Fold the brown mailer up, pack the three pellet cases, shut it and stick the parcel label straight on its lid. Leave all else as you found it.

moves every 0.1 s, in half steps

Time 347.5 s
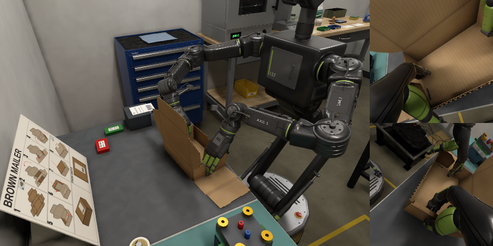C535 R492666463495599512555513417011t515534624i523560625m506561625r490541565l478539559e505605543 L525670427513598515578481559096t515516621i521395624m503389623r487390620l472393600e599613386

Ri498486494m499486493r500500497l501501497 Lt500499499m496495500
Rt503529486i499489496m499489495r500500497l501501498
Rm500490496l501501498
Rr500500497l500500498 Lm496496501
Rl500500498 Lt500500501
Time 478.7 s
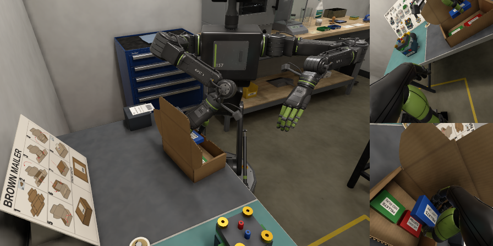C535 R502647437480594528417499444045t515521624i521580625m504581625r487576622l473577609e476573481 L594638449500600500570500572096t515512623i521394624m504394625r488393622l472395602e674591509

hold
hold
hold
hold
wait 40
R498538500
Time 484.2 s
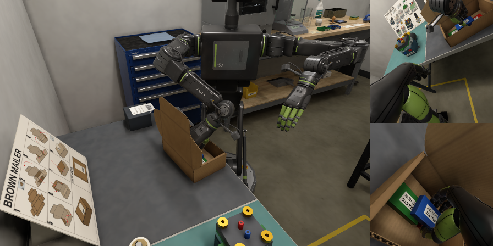C535 R502668437480594528417499444054t515516624i521585625m504585625r487580622l473582609e478586478 L594638449500600500570500572096t515512623i521394624m504394625r488393622l472395602e674591509

Rt500491500i500503500m500502500r500509500
Rt500495500i500499500m500498500r500504500
Ri500497500
Rr500499500
R498496502
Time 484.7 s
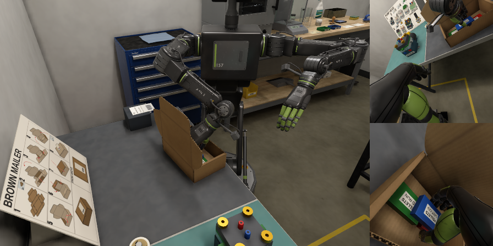C535 R502668437480594528417499444060t515509624i521584625m504584625r487586622l472587609e478586478 L594638449500600500570500572096t515512623i521394624m504394625r488393622l472395602e674591509

R498494502
R498486502t500499500i500501500m500501500l500501500
R498450502
R503412504e492448510
R518398507e506442509
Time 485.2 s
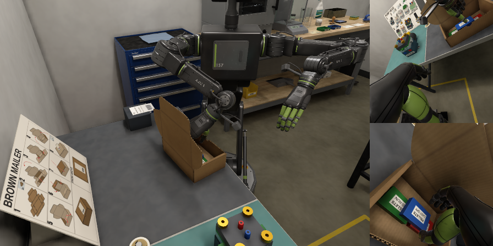C535 R503655437480594528417499444061t515509624i521585625m504585625r487586622l472588609e477580479 L594638448500600500570500572096t515512623i521394624m504394625r488393622l472395602e674591509

R530402508500498498500e514446509
R535414503495490497500
R534424495491482496500
R529434492487474495500
R524440489484470493500
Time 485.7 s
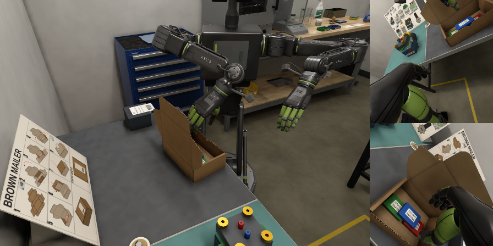C535 R512634436480596517427497432061t515509624i521585625m504585625r487585622l472588609e478567483 L594638449500600500570500572096t515512623i521394624m504394625r488393622l472395602e674591509

R522442487482468492500
R523442485482468492500e483466518 L498496500t500498501i500502501m500502500r500502500l500502501
R523444483482468492500e483470518 L498494482501494506500
R520444479480468492500i500499500m500499500e479476519 L500492461503486514500t500494501i500506501m500505500r500505500l500503502
R517448476480468492500e475482517 L498490441506482521500t500494502i500503501m500501500r500505500l500503502
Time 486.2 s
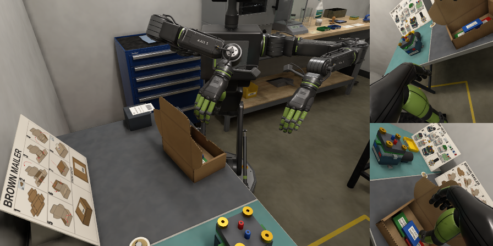C535 R519619429485599495450488414061t515509624i521585625m504585625r487585622l472588609e472559488 L594637443493600502565503576095t515508624i521399625m504397625r488397622l472398604e673591508

R515446472482468492500t500501500m499500500r500497500l500497500 L497486429507478525500t500487503i500506502m500502501r500506500l501504502
R511448467482468492500t500507500i500497500m500499500 L498484423508476527500t500495500i500505500m500505500r500505500
R509450463482468493500t500505500i500495500m500495500r500496500l500496500 L498486423508476527500t500498499i500509500m500511500r500505500l500503501
R508450461480468492500t500505500i500497500m500498500r500497500l500497500 L499484425505476525500i500506499r500505500l500504502
R507450458480468492500t500510499i500494499m500496499r500495500l500495500 L499486427505476525500t500495499i500505499m500505500r500505500l500506503
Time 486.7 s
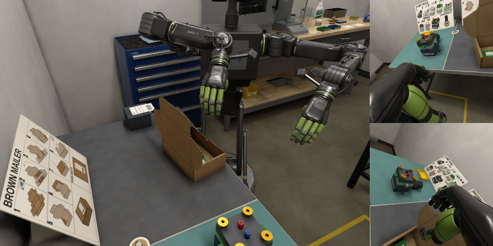C535 R523606418497597476476476406052t515514624i521581625m504582625r487581622l472582609e464557492 L593634421468595505545510589079t515502624i521408626m504407625r488405621l472404606e668593500

R505452456482468492500t500501500i500499500m500499500 L499484425508474527500t500496500m500505500r500505500l500507503
R505454454482468492500t500506500i500496500m500497500r500495500l500495500e475512507 L497486425508474527500t500490500i500504500m500505500r500505500l500509502
R505454454480468492500t500500501i500496501m500496501l500497500e479512506 L497486425506476527500t500495500i500505500m500505500r500505500l500504501e470506465
R504456458482470492500i500496500m500495500e482514504 L497488425505476525500t500490500i500505500m500505500r500510500l500505500
R501470475489482494500t500502500i500499500m500499500 L499486427507474525500t500496500i500505500m500505500r500505500l500505500
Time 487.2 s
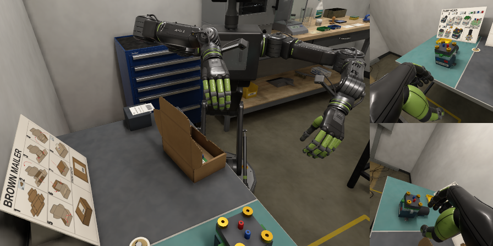C535 R525594405512592462501462408041t515519625i521575625m504576625r487576622l472577609e458560494 L591630400445583502520511597061t515490624i521415625m504414625r488416622l472414609e660595491

Rt500511498i500495499m500497499 L497486427508474527500t500491500i500510500m500510500r500509500
R498498502t499500500i500499500m500498500 L497486427506476527500t500497500i500505500m500505500r500505500l500505500
L498488433505478523500t500497500i500505500m500505500r500505500l500505500
Ri500502500 L498492460503486514500t500497500i500503500m500504500r500504500
Rt500497500 L498496488501494504500t500501500i500501500m500501500
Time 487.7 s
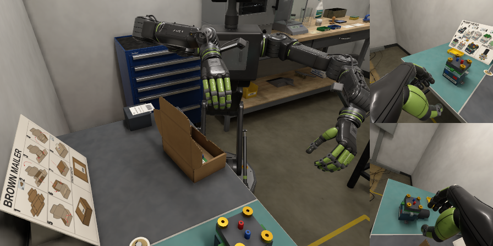C535 R525594405513591461501461408039t514520625i521574625m504574625r487575622l472577609e457560494 L591627383430571495501507600046t515484624i521424625m504423625r488423622l472422609e650599482

Ri500501500 Lt500491499i500505499m500503499
L499496504t500498500i500501500m500501500
Lt500492499i500504500m500503500
Lt500502500i500499500m499500500
L498496502i500499500
Lm500499500
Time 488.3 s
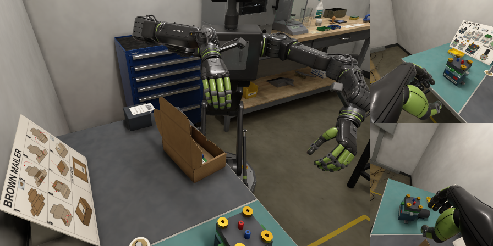C535 R525594405513591461501461408040t515519624i521574625m504574625r487575622l472577609e457560494 L591627383430572495501508600040t515480624i521426625m504425625r488424622l472422609e650598482

L497494505
hold
hold
hold
B500501498
L498498502 B500506491
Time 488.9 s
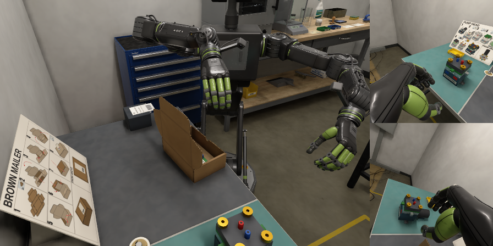C535 R525594405513591461501461408040t515519624i521574625m504574625r487575622l472577609e457560494 L590627384430572495501508600042t515482624i521425625m504424625r488424622l472422609e650598482

B501513480
B502519470
B503525460
B503531452
B504536443
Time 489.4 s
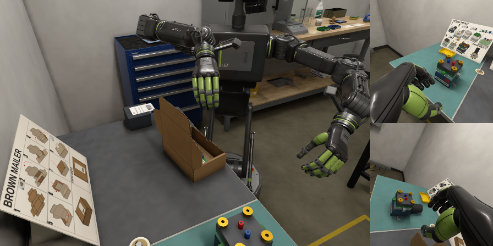C535 R517594407508591460490461409040t515519624i521574625m504574625r487575622l472577609e461560504 L579627378430572504513508599042t515482624i521425625m504424625r488424622l472422609e651598468

B505540436
B505544430
B505547426
B506549423
B507550421
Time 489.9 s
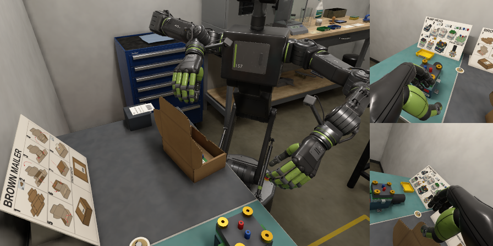C535 R501594415497591459466461414040t515519624i521574625m504574625r487575622l472577609e472560523 L553627370434572522539508592042t515482624i521425625m504424625r488424622l472422609e646598438

B507550420
B507550420
B507549423
B506546427
B505543432
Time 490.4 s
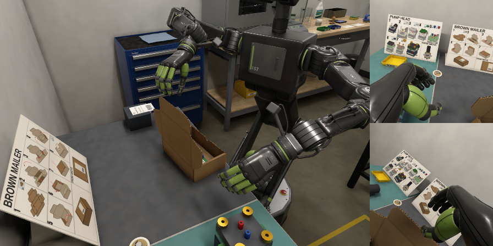C535 R487594427485591462443461428040t515519624i521574625m504574625r487575622l472577609e490560539 L523627369443572540564508577042t515482624i521425625m504424625r488424622l472422609e632598408

B504539437
B504535444
B503529453
B503524463
B502518472
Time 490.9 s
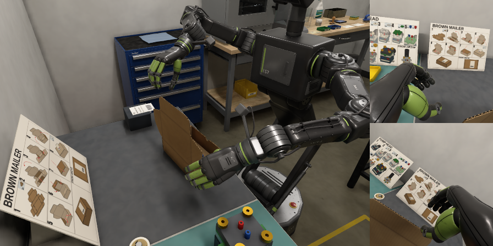C535 R479594438478591466430461441040t515519624i521574625m504574625r487575622l472577609e504560547 L504627374452572551577508563042t515482624i521425625m504424625r488424622l472422609e618598391

B501511482
B500505492
hold
hold
hold
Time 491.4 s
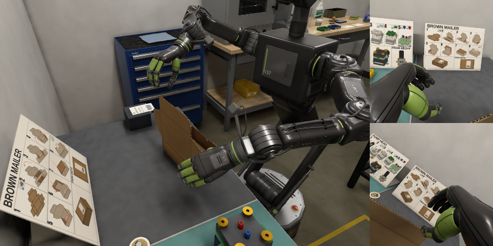C535 R478594440477591466428461443040t515519624i521574625m504574625r487575622l472577609e507560548 L500627376454572552580508560042t515482624i521425625m504424625r488424622l472422609e615598388

hold
R507524496500498500500t500503500i500497500m500497500r500497500l500497500 L501514514
R513552495500496500500t501507499m500498500r500494500l500494500 L500530529500498500500
R513562495500496500500t500505500i500496500m500495500r500495500l500496500 L499538535500496500500
R511560496500496500500t500504500i500496500m500495500r500495500l500495500 L499532533
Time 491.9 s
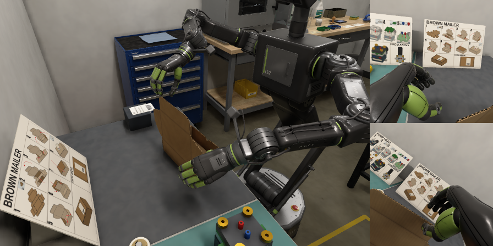C535 R480603439478591466429461441032t515524624i521571625m504572625r487571622l472572609e505564547 L500633380453572551578508562042t515482624i521425625m504424625r488424622l472422609e617600388

R508554498t500502500i500496500m500495500r500495500l500495500e492524491 L501518522500498500500
R504546501t500503500i500496500m500495500e493520495
R503526504t500503500i500496500m500497500e495514497
Rt500507498i500497499m500498499e498508498
Rt500502500i500498500m500499500
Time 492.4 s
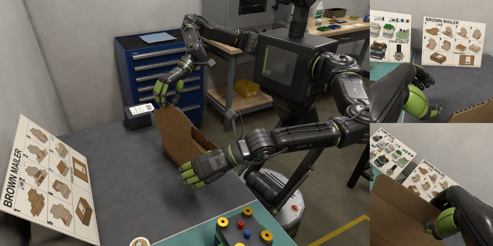C535 R481613438478591466430461441022t515529624i521565625m504565625r487566622l472568609e504569546 L500635382452572551578507562042t515482624i521425625m504424625r488424622l472422609e617600387

Rt500506498i500497499m500497499r500494500l500495500
Rt500500501i500498500m500496500r500495500
Rt500501501i500497500m500496500r500495500l500494500
Rt500500502i500498501m500496501r500495500l500494500
Rt500503501i500497501m500496501r500495500l500494500
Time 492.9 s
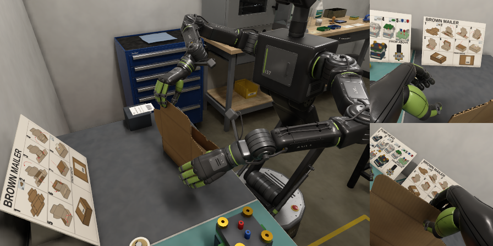C535 R481613438478591466429461441015t515531624i521562625m504560625r487559622l472561609e504569546 L500635382452572551578507562042t515482624i521425625m504424625r488424622l472422609e617600387

Rt500504500i500496500m500495500r500495500l500494500
Rt500506500i500495500m500494500r500494500l501494500
Rt500506500i500494500m500494500r500495500
Rt500505500i500495500m500495500
Rt500506500i500494500
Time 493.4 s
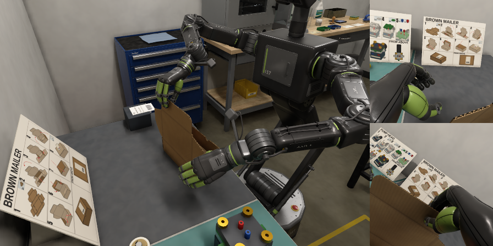C535 R481613438478591466430461441002t515537625i521556626m504553626r487552622l472553610e504569546 L500635382452572551578507562042t515482624i521425625m504424625r488424622l472422609e617600387

Rt500509497i500496498m500497498r500496500
Rt502520492i499490496m500495497l500498499
Rt504531484i499485492m501492495r501495498
Rt504532483i499484492m501491495r502494497
Ri499483492m501490495r502493497
Rt503531484r501494497
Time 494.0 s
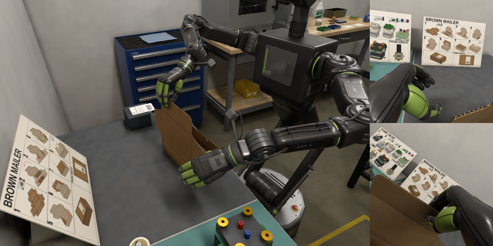C535 R481613438478592466430461440000t516540624i522554625m505552625r488550622l472552609e504569546 L500635382452572551578507562042t515482624i521425625m504424625r488424622l472422609e617600387

Rl501498500
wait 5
L502498502
hold
hold
Rr502494497l501498499 L503496504
hold
R505502503
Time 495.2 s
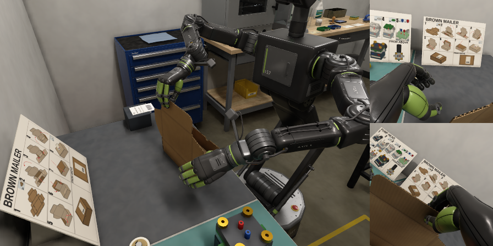C535 R481613438478592466430461440000t516540624i524553625m505551625r488550622l473552609e504569546 L500635382452572551578507562042t515482624i521425625m504424625r488424622l472422609e618600387

R505510505
R508516507
R508520507
hold
hold
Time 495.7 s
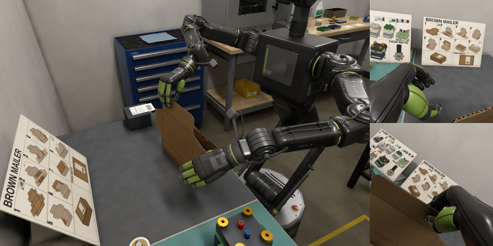C535 R482613439477591465430460441000t516540624i524553625m505551625r488550622l474552609e503570547 L501635382452572551578508562042t515482624i521425625m504424625r488424622l472422609e617600387

hold
R500520502 L499496527
R500522502 L500494549
R500520502 L515494550
L531498539e531480491
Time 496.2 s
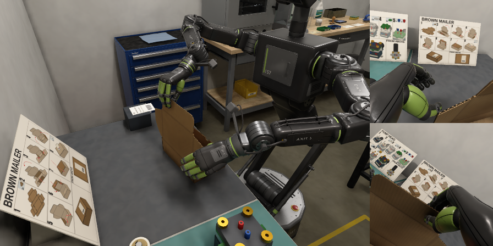C535 R482613439478591465430460441000t516540624i524553625m505551625r488550622l474552609e503570547 L503635390452572551578508562042t515481624i521425625m504424625r488424622l472422609e620598387

L536500537
L533500540
R500518502 L524500544
L512502549t500502501i500501500m500501500l500501500
L497500552t500504501
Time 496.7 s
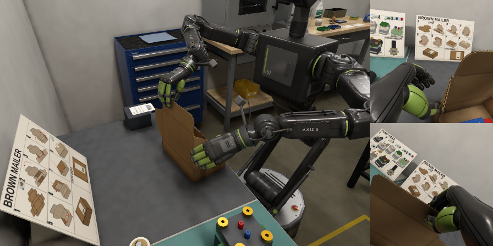C535 R482613439478591465430460441000t516540624i524553625m505551625r488550622l474552609e503570547 L509635401452572551578508563037t515477624i521425625m504425625r488424622l472423609e627595385

Rt502531485i496482492m500491496r501493496l502498499 L486500550t500501501i500503500m500504500r500503500l500503500
L478500543t501496500i500503500m500502500
L477500536t502487497i500507499m500503499r500506500l500505500
Rt503530485i499484493l502499499 L479500525t504477494i500512498m500506499
L479500519t504476492i500513497m500507498r500505500l500505500e475500505
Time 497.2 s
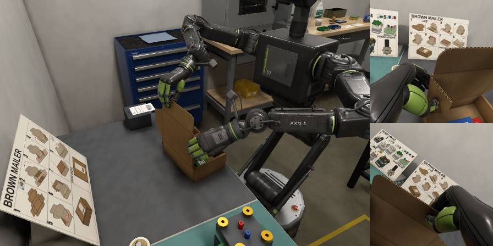C535 R482613439478591465430460440000t515541624i517553625m504552626r488550622l474552609e503570547 L504636409453572551578507562018t514466622i521434624m504431624r488430622l472428609e621596386

L479496515t504477492i500512497m500507498r500504500l500504500e477494505
Ri503486494m501490495r501493496l500500499 L481496516i499511496
L488494513t503485494i499512496m500505499r500504500l500505500
Lt502492498i500510497m500504500r500504500
Rt503529486i502485493l500501500 Lt501498501i500508499m500502501r500504500l501504500
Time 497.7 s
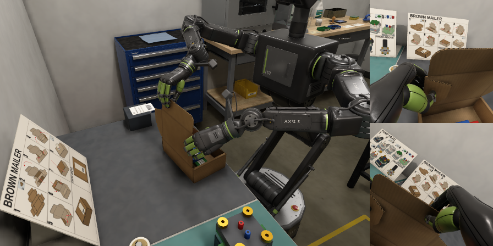C535 R482614439478591465430460440000t516541624i519554625m506552626r487550621l474553608e503570547 L502636411452572551577507563002t515455619i521440623m504438623r488436622l472435609e618596387

Lt502495499i500509498m500503500l501503500
Lt503488495i500512496m500504499
Ri498483493l499501500 L496496509t503486493
Lt503484493i500515495m500506498r500504500l500503500
R500518502 Lm500506498
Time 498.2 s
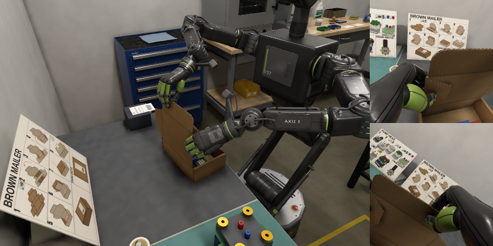C535 R482614439478591465430460441000t516541624i517553625m506552626r487551621l473555608e503570547 L502636411452572550577507563000t514455620i521441624m504439623r488438622l473438609e618596387

Lm500507498r500505498
Lt504483492i499515494r500506498l500502500
Lm500507498
hold
Lt503485494i499512496r501504498l500501500
Lt502491497i499508497m501504498r501503499
L498496511t501496499i499505499m500503499r500502499
L502498508t501498499i500502499m500501499r500501500
Rt502529486i503484492m499489494 L507498503t500500499i501500500m500499500r500499500l500499500
L512498499t500502500i501498500m500498500r500498500l500496500
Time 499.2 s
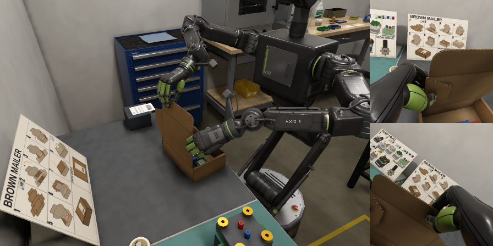C535 R482614439478591465430460441000t516541624i519553625m505552626r487550621l473555608e503570547 L502636411452572551578507563004t514457621i521439625m504438624r487438622l472441609e619596387

L515498495t500501500i500501500m500500499r500500499l500498500
Rt499529486i494485493m501490495r501494497 L518498490t500501500i500500499m500500499r500499499l500497500
L521498483t501507500i500497499m500497499r500496499l500492500
L527500472t501517502i499491499m500492499r500490500l500487500
Rt498528486i495483492m500489494r502493497 L531498461t501517502i499494499m500495499r500493500l500491500
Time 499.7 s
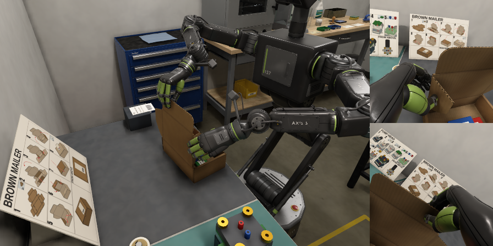C535 R482614439478591465430460441000t518542624i524554625m505552626r487551621l473555608e503570547 L506636408452572551578507562020t514466622i522431625m504431624r487433621l472432609e624596386

L530496449t501516502i499489499m500492500r500491500l500490500
R504518499 L523498444t500508501i500496500m500496501
L513498463r500496500
Li500502501
Rt497527487i495482492
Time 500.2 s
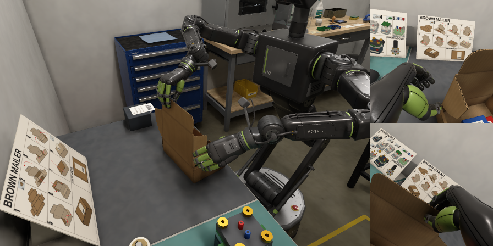C535 R482614439478591465430460441000t518542624i525554625m504552626r488551622l473555608e503570547 L511635398452572551578507562043t515482624i521424625m504424625r487424621l472422609e629595385

hold
hold
R502518500
L500500500
L500502500
Le496492499
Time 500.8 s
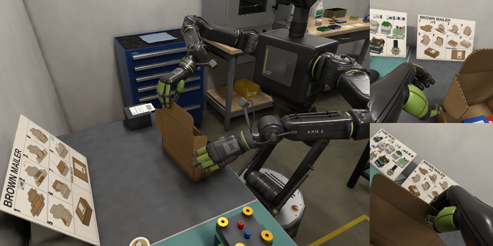C535 R482614439478591465430460441000t517542624i522554626m504552626r488551622l473555608e503570547 L511636397452572551578507562042t515482624i521425625m504424625r487424621l472422609e629595385

hold
Rt498526487m501488492r501492496
hold
Rt498514495i499490497m501494497r501496498 L500498502
Rt501500500i500499500m501500501r501500500
Rt500498500i500502500m500502501r500502500l500502500
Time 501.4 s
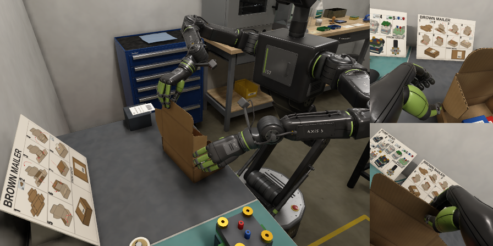C535 R482614439478591465430460441000t517541624i522556626m504554627r488552622l473555608e503570547 L511636397452572551578507562042t515482624i521425625m504424625r487424621l472422609e629594385

Rt500496500i500505500m500504500r500504500l500505500
Rt499493500i500507500m500508500r500506499l500506500
Rt498492500i499504499m501507499r500508500
Rt498496500i499501499m500504499r500505500l500503501
Ri499498499m500500499
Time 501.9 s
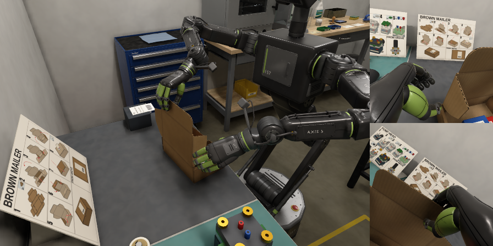C535 R482616439478591466430461441013t515533624i521561625m504561626r488561622l473562609e503571547 L511636397452572551578507562042t515482624i521425625m504424625r487424621l472422609e629594385

Rt500495501i500504500m500505500r500506500l500506501 L509490502
Rl500506500 L520476498
R499486504t500494500i500506500m500506500r500506500l500507500 L529454494496502501500t500501500i500499500r500499500l500499500
R498464509 L531436493488504501500
R496446511500502500500t500496500i500504500m500503500r500503500l500503500 L521426492477502499500t500503500i500497500m500498500r500497500l500498500
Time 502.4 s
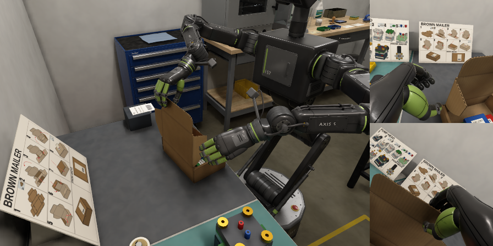C535 R481612440478592466429461441025t515527624i521567625m504567626r488567622l473570609e503570548 L517626395453575547579511561043t515482624i521424625m504424625r487423621l472421609e635591385

R494438511500502498500i500502500e510468508 L505424493469502496500i500498500r500498500
R486444521499502496500t500496500i500504500m500504500r500504500l500504500e510470516 L491424494465502497500t500503500i500497500m500496500r500497500l500497500
R475454536497500495500 L487426495463502498500
R464472554494500491500t500494500i500506500m500506500r500506500l500506500 L485430499463500498500t500504500i500497500m500496500r500496500l500496500
R452486573491500488500 L483434506463500498500
